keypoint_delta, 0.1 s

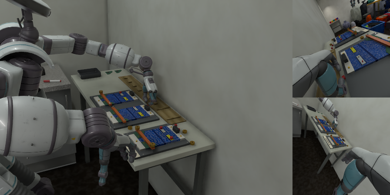R -88 629 791, 0 100 0, 51 0 86, 119, tips 21 -14 152, 30 130 154, 6 130 155. L 31 812 1652, -7 100 -7, -49 2 87, 14, tips 24 -34 133, 26 -83 136, 9 -54 93. Base. Camera 824, 1 42 91, 100 -2 0

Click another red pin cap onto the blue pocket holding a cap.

R500500500t500500500i500500500m500500500 L500502500498500504502500496t500500501i500500500m500500500
